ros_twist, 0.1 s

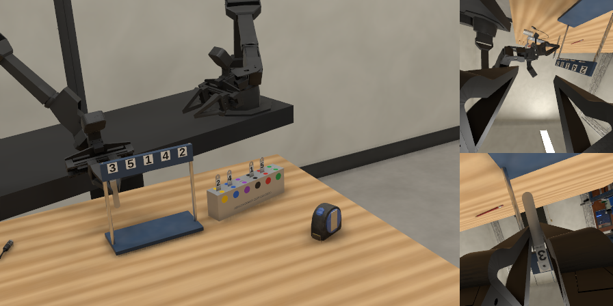R 501 -236 123, 92 -16 -36, 19 98 4, 12. L 425 26 212, -3 -97 -24, 100 -3 1, 50. Camera 1538 -703 647, -74 56 -38, 62 79 -5

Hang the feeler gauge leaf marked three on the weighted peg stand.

right_twist: {linear: {x: 0.008, y: -0.007, z: 0.002}, angular: {x: -0.17, y: 0.02, z: 0.04}}
right_gripper: {position: 0.002}
left_twist: {linear: {x: 0.000, y: 0.000, z: 0.000}, angular: {x: 0.00, y: 0.00, z: 0.00}}
left_gripper: {position: 0.050}
